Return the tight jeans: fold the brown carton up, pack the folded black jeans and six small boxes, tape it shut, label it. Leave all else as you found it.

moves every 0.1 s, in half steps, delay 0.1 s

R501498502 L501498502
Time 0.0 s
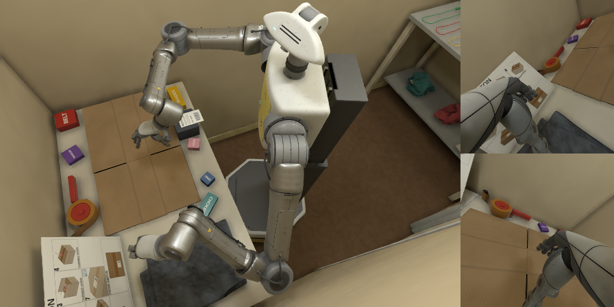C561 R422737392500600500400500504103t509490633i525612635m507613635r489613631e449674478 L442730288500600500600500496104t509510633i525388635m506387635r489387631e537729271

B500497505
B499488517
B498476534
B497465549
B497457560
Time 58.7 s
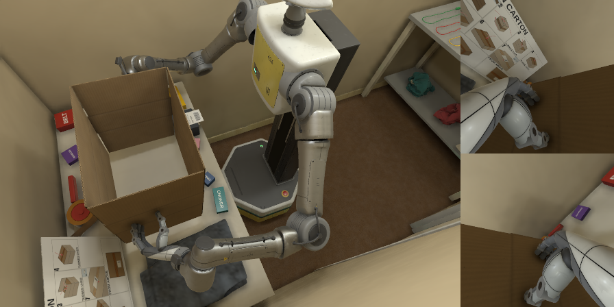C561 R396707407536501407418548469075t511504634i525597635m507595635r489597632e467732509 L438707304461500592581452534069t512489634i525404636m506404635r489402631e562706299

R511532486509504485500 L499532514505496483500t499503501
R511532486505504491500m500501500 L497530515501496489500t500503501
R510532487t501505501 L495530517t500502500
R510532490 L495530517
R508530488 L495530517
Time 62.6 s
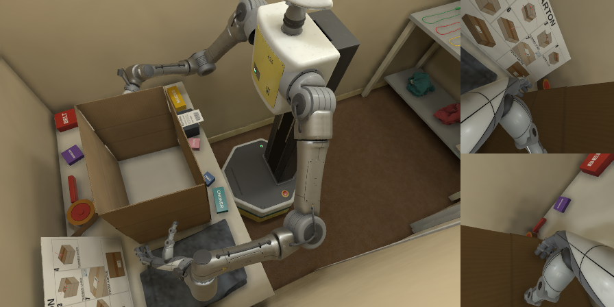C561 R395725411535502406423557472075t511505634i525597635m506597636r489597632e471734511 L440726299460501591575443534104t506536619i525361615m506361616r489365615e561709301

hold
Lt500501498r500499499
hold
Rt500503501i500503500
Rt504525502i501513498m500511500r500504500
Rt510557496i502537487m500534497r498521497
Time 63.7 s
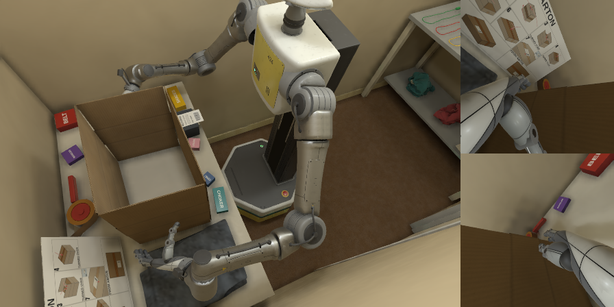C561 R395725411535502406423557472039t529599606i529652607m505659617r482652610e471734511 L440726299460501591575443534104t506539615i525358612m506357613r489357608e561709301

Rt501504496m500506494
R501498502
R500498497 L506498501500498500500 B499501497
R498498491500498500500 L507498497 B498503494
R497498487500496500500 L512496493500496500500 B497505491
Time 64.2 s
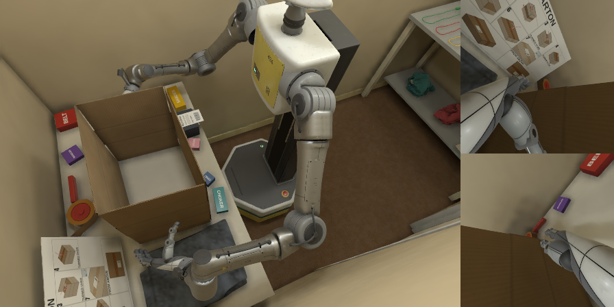C561 R394726411535502406423557473039t530604601i529655605m505665610r481657605e471734511 L440726299459501591574443534104t506539615i525358612m506357613r489357608e561709301

R496498483500494500500 L515496490500496500500 B497506489
R495498478500494500500 L520498489500494500500 B496507487
R493498475500494500500 L520498486500494500500 B495508484
R493498472500494500500 L523498487498492501500 B494509482
R492498471500494500500 L524498485498492501500 B494510480
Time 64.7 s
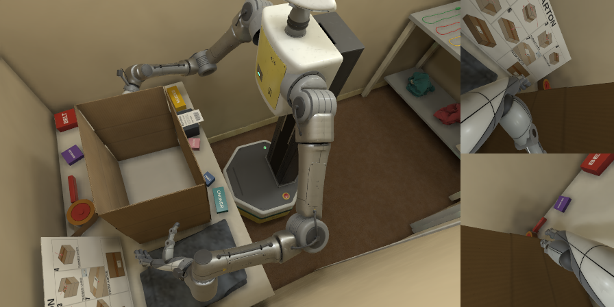C561 R394726411535502407423558472039t530605601i529655605m505665610r481657605e473732509 L440726299460502591575443534104t506539615i525358612m506357613r489357608e563708298

R490498469501492502500 L526498481501492502500 B493511479
R488498466501492502500 L526496481501492502500 B493512477
R488498463500492500500 L528496480500490500500 B493512477
R491498464500490500500 L529498482500490500500 B493512477
R489498465500490500500 L529498482500492500500 B493512477
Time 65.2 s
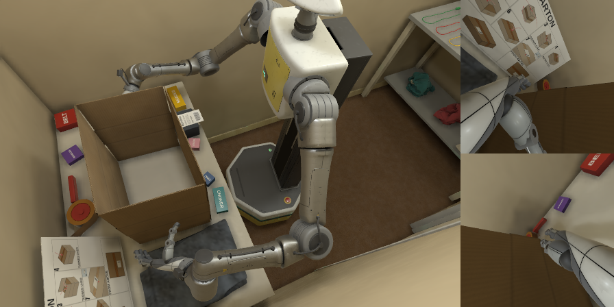C561 R394725411535502406423557472039t530605601i529655605m505665610r481657605e476728504 L440726299459502591575443534104t506539615i525358612m506357613r489357608e565708293

R489498468500492500500 L527498483500492500500 B493511477
R489498468501494502500 L525498483500492500500 B493511478
R492498471501494502500 L523496484500492500500 B494510480
R493498472500494500500 L523496484500492500500e522492495 B494510481
R494498474500494500500 L520498486500494500500e520492496 B495509483
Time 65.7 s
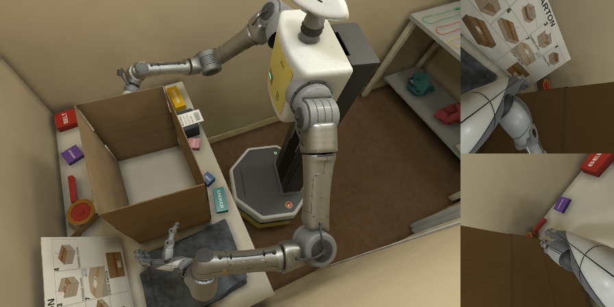C561 R394725411535502406423557472039t530605601i529655605m505665610r481657605e479723499 L440726299459502591575443534104t506539615i525358612m506357613r489357608e566707288

R495498478500494500500 L518498490500496500500 B495507485
R496498483500496500500 L515496493501496502500 B496506488
R495498491500498500500 L512496496500496500500 B497505491
R498498494501498502500 L510498497 B498503494
L504498499500498500500
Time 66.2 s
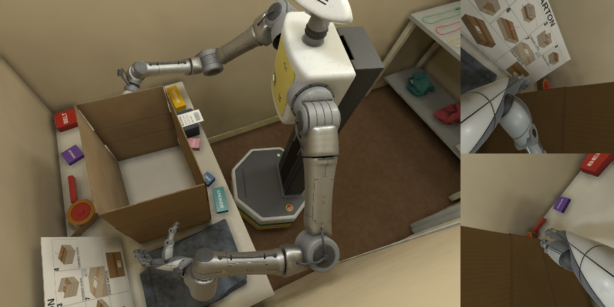C561 R394726411535502406423557472039t530605601i529655605m505665610r481657605e482719496 L440725299460502591575443534104t506539615i525358612m506357613r489357608e567705284

R503498500500500500500 L503498503
hold
hold
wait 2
L503498503
R503500503e498488494 Le493498503
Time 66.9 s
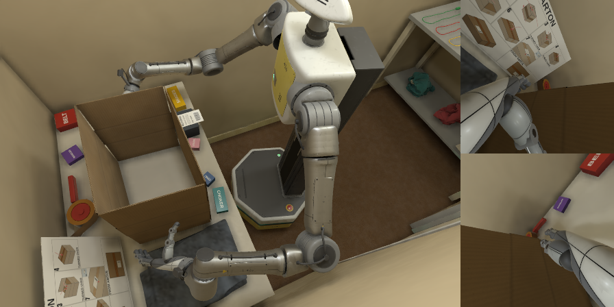C561 R394726411535502406423557473039t530605601i529655605m505665610r481657605e482719495 L440726299459501591575443534104t506539615i525358612m506357613r489357608e567705284

Re498480491 Le491492508
Re500472490 L501498502e490488510
Re500470490 Le489488512
Re500466487 Le489486514
Re499462486 Le489482514
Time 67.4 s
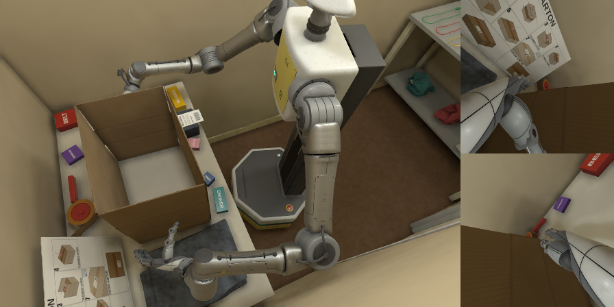C561 R394726411535502406423557472039t530605601i529655605m505665610r481657605e482714494 L440726299459501591575443534104t506539615i525358612m506357613r489357608e566703286

Re499458486 Le487480516
Re496458485 Le487480516
Re496458485 Le486480514
Re496460485 Le487482513
Re494462487 L503496503e487482513
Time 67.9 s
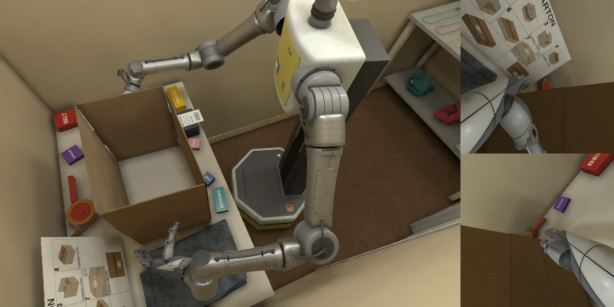C561 R394726411535502406423557472039t530605601i529655605m505665610r481657605e483704492 L440726299459501591575443534104t506539615i525358612m506357613r489357608e564698289

R503496503e494466487 Le488486510
Re493472488 Le489488509
hold
hold
R503496500
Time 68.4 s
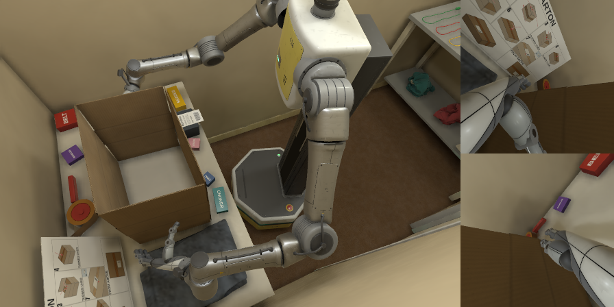C561 R394726411535502406423557472039t530605601i529655605m505665610r481657605e483698489 L440726299459501591575443534104t506539615i525358612m506357613r489357608e563694292

hold
hold
R511492514503488510500 L507480499490506510500
R519486523506478521500 L510464497482512522500
R523482528507474525500 L512456496479516528500
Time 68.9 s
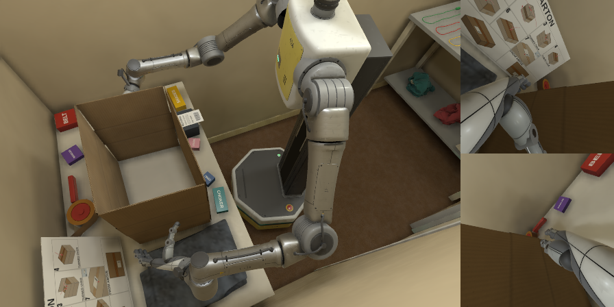C561 R395726412538504407422555471039t530605601i529655605m505665610r481657605e482697490 L441725299461503592577446534104t506539615i525358612m506357613r489357608e563694292

R524482529509472526500 L512458496479516528500
R526484528509472526500 L512458496479516528500
R524484527507472525500 L512460498479516528500
R524482527507472525500 L512458498479518528500
R523482525507472525500 L512456496480518526500
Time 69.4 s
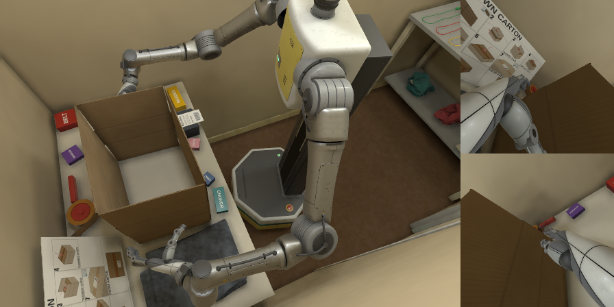C561 R402723419556522420420539455039t530605601i529655605m505665610r481657605e480694495 L444715298472513595592474530104t506539615i525358612m506357613r489357608e563695292

R517482525509472524500 L512456496480516526500
R512482524509472524500 L513458497479516528500
R506482523509472526500 L512458498479516528500
R503482523509472526500 L509458498480516526500
R505480522507472525500 L507458499480516526500
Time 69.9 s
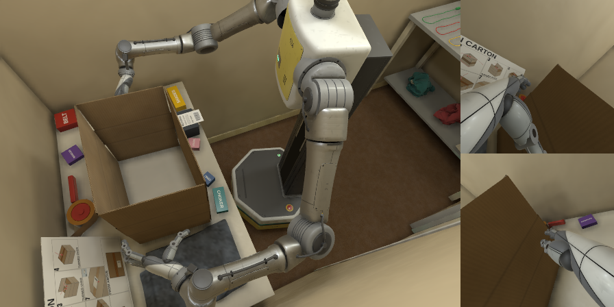C561 R406719426566542438426525438039t530605601i529655605m505665610r481657605e475688498 L447705296482527595598503518104t506539615i525358612m506357613r489357608e560694292

R505480522507474525500 L506458498479516528500
R505482522507474525500 L506458498479516528500
R503482523510472525500 L504458499480516526500
R501480520510472525500 L503458500479516525500
R497476515507474525500 L498458501477516526500
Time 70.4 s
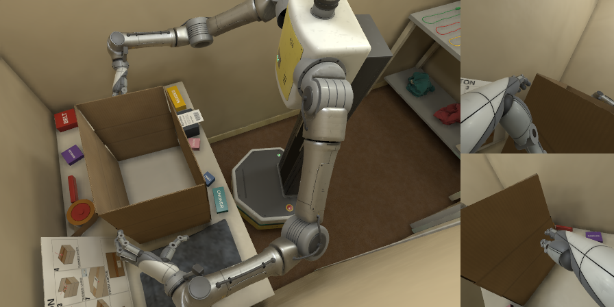C561 R406716432567562459439515422039t530605601i529655605m505665610r481657605e471681498 L448695295487541590595530501104t506539615i525358612m506357613r489357608e555691290

R493476513507474525500 L498458501479516528500e465478492
R490474513509472524500 L496458501480516526500
R489472514510472525500 L497458500480516526500
R489474512509474526500 L496460501479516528500
R489474512507474525500 L497458503479516528500
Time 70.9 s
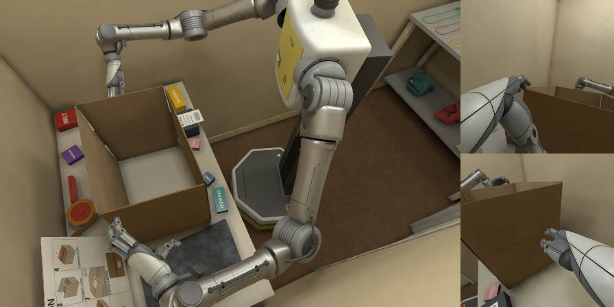C561 R403711437558579481458510410039t530605601i529655605m505665610r481657605e466672496 L447685294487555583584550479104t506539615i525358612m506357613r489357608e548686288

R490474513507472525500 L497458503479516525500
R489474512507474525500 L495460507479516525500
R486472509509474526500 L493462511479516528500
R484468505510472525500 L491468520479516528500
R481466502509472524500 L488476530479514528500
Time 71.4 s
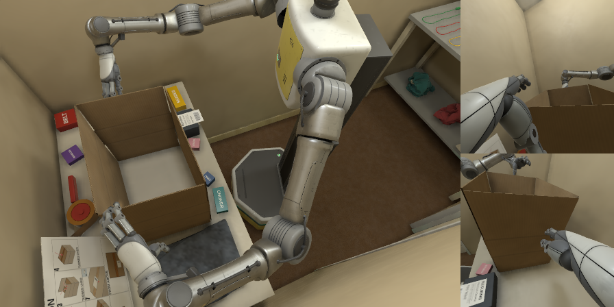C561 R398705440540592500479509403039t530605601i529655605m505665610r481657605e462664495 L445675294483567572565563457104t506539615i525358612m506357613r489357608e540681287

R480464498507474525500 L482484548479514528500
R480466498509474526500 L476492563480516526500
R479466499509474526500 L472496574479516525500
R480466501507474525500 L474500573481514524500
R480466501507474525500 L485500548488508517500
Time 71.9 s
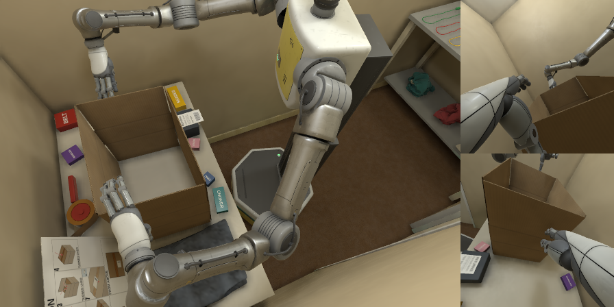C561 R391696440516598515501515401039t530605601i529655605m505665610r481657605e459655490 L439673307475575561541565436104t506539615i525358612m506357613r489357608e533683291

R482466500507474525500
R492478499505484516500
L506498501500500500500
hold
hold
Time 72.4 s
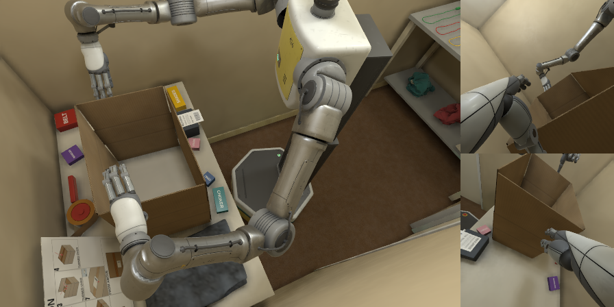C561 R386690439497598521515521403039t530605601i529655605m505665610r481657605e458651489 L436673312471576558533565431104t506539615i525358612m506357613r489357608e531684293

hold
hold
hold
R507498502
hold
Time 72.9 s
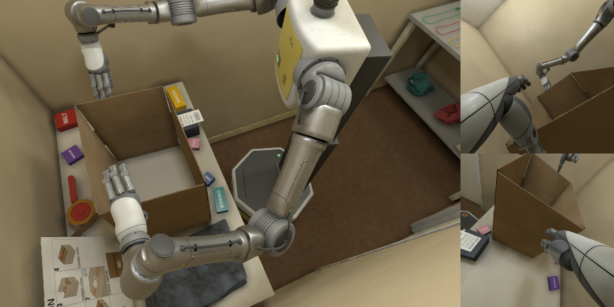C561 R385691440497598521515521403039t530605601i529655605m505665610r481657605e458651489 L436673312472576558533564431104t506539615i525358612m506357613r489357608e531684293

hold
hold
Le503480485
Le519456464
L503496500e529440453
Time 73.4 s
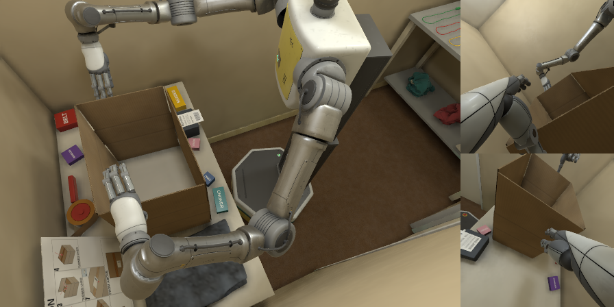C561 R386691440497598521515521403039t530605601i529655605m505665610r481657605e458651489 L436673313472577558533564431104t506539615i525358612m506357613r489357608e532683291

Le526436456
Le520432461
Le513430466
Le508442475
hold
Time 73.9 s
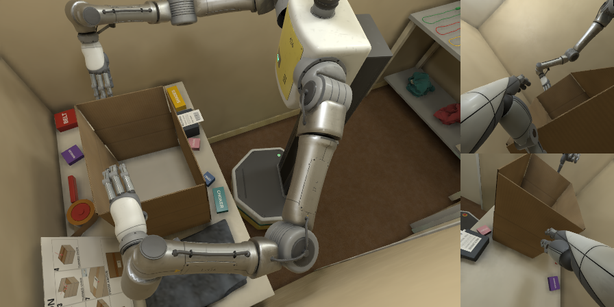C561 R386690440497598521515521403039t530605601i529655605m505665610r481657605e458651489 L436673312472577558533564431104t506539615i525358612m506357613r489357608e540666280

hold
hold
hold
Le484526513
Le476550525
Le472562533
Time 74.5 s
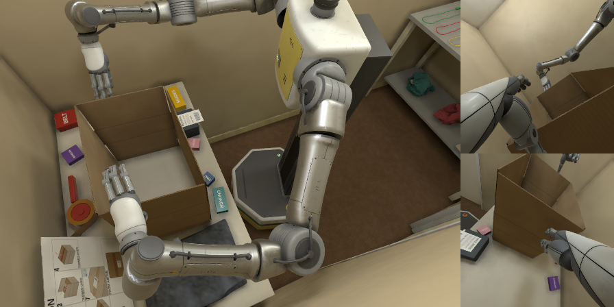C561 R386691440497598521515521403039t530605601i529655605m505665610r481657605e458651489 L436673312472576558533564431104t506539615i525358612m506357613r489357608e540664279

Le468560536
Le471544531
hold
hold
hold
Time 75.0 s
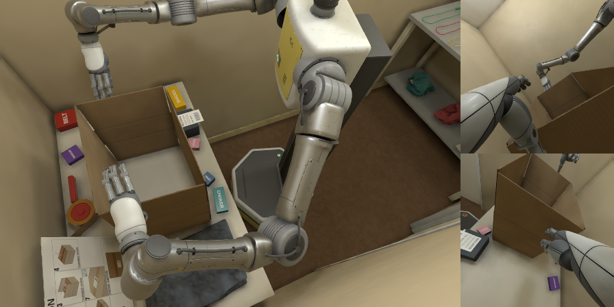C561 R386691440497598521515521403039t530605601i529655605m505665610r481657605e458651489 L436673312472576558533565431104t506539615i525358612m506357613r489357608e536676286

R503518497500504500500 L529506517501504502500
R499538493500506500500 L555516533503506500500
R500548490500508500500 L567520538504506502500
R498544488500508500500 L568520540504506502500
R500546490500508500500 L568520540506506501500
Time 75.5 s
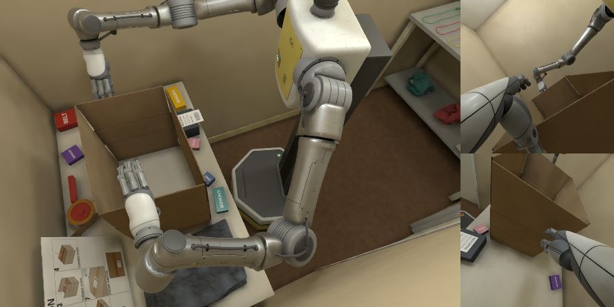C561 R385697438498598521511521403039t530605601i529655605m505665610r481657605e459654487 L445676317473575560531566431104t506539615i525358612m506357613r489357608e544681286

R498546491498508501500 L567520538506508501500
R498548491498508501500 L566520539506508501500
R497546490500508503500 L566520539506508501500
R498544488500508503500 L566520539504508502500e550522511
R501540486500508500500 L561520540504506502500e547518511
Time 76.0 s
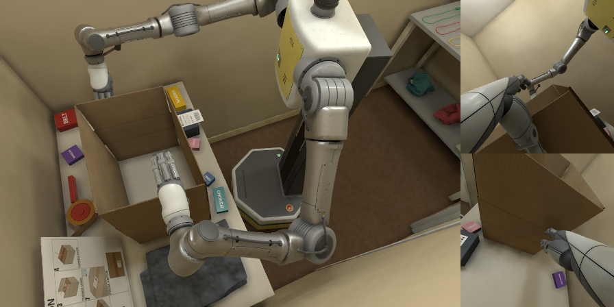C561 R383710435500598521504521402039t530605601i529655605m505665610r481657605e460658482 L462682327475573564526569432104t506539615i525358612m506357613r489357608e560689288

R505528481500506500500 L540514540503504500500
R508514475 L515506537
R511504478500498503500 L496500529502500499500
R510500484500494503500 L488498523503496500500
R510498490498492501500 L485498517501492502500
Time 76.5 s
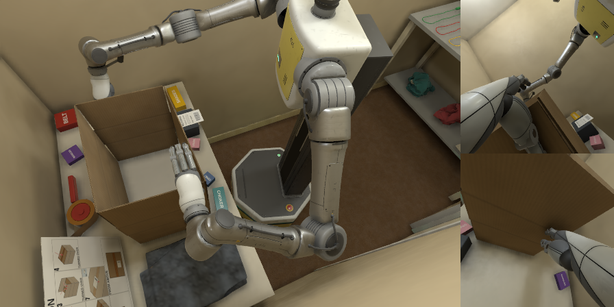C561 R384717429500598521500521402039t530605601i529655605m504665611r481657605e461660477 L470685336476571566524570433104t506539615i525358612m506357613r489357608e568692291

R511498494500490500500 L483498511500490500500
R510496497500488500500 L482498507500490500500
R509496498500488500500i501501499m501502498 L482498507501490502500
R509496498500488500500 L482498507501488502500
R509496498500488500500m502502498 L485498507498488501500
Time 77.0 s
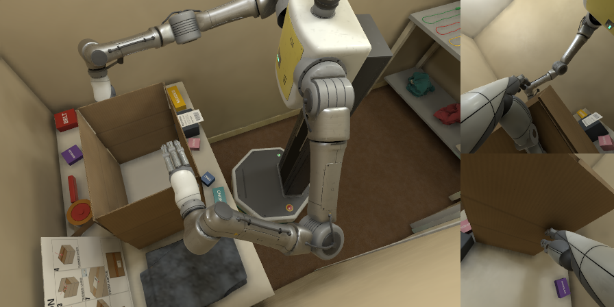C561 R385717427498598521508521403038t530605601i528654605m504665611r481657605e461659474 L465685338471571564530571436104t506539614i525358612m506357613r489357608e567694292

Ri501501499 L492498506
Ri501501499
R507498502 L501498504501500502500
hold
Ri501501499m502501498 L503498503
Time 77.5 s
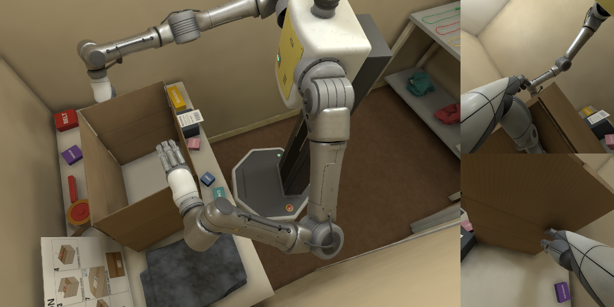C561 R385717426497598521513521403039t530605601i529655605m504666610r481657605e460658473 L462685339467571562533570437104t506539614i525358612m506357613r489357608e567694292

R508498509500504500500 L507498497500504500500
R510498515500508500500 L512498490500510500500
R509498521498510501500m500501500 L513498487500512500500
R508498522498510501500i500499500m499499501 L513498487500512500500
R502498519499508498500i499499501 L517498489500508500500
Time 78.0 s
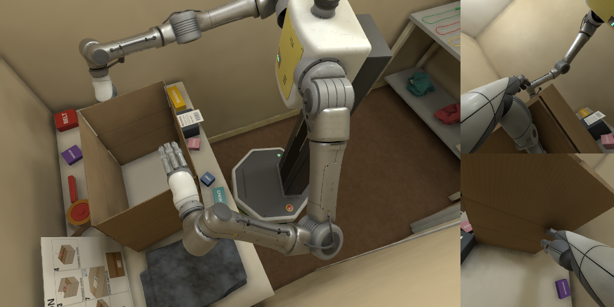C561 R386717428498598521508521403040t530605601i530656604m506667608r481657605e461662478 L464685337471571564529571436104t506539615i525358612m506357613r489357608e566693292

R494496515m499499501 L520498489500504500500
R486496509500498500500 L518498493500500500500
R480500504500494500500 L516498497500496500500
R478492505500492500500 L509496495499492498500
R489466512501492502500e487422443 L485488484497492500500
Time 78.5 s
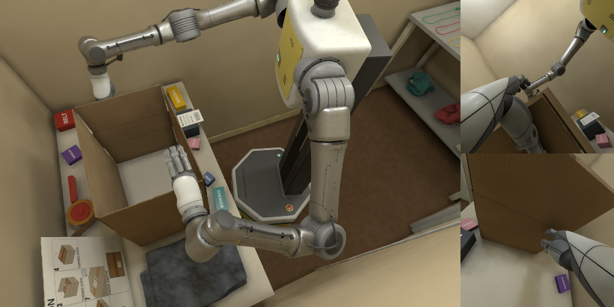C561 R383718431499598521507521402039t530605601i529655605m505666610r481657605e460657474 L468685334472571565528571435104t506539615i525358612m506357613r489357608e569693291

R498438517501492502500e491464515 L457478473496494498500
R510424525500494503500e490504570 L434472466495496497500e427470477
R520418528500496500500e493510578 L419468463493498498500e412460481
R523414528500496500500 L414466461494500499500e406458486
R522416521499496498500 L419468458493500498500
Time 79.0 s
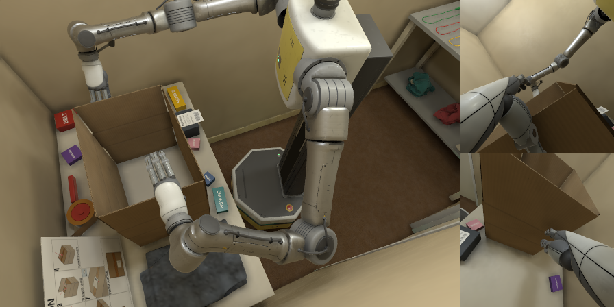C561 R381703435497598521513521403039t530605601i529655605m505666610r481657605e458649479 L455680326471573561532568434104t506539615i525358612m506357613r489357608e557687287

R522412518499496498500 L418468453493498498500
R521420516 L425470458493498498500
R514452514 L455480480
R508482509
L503498503
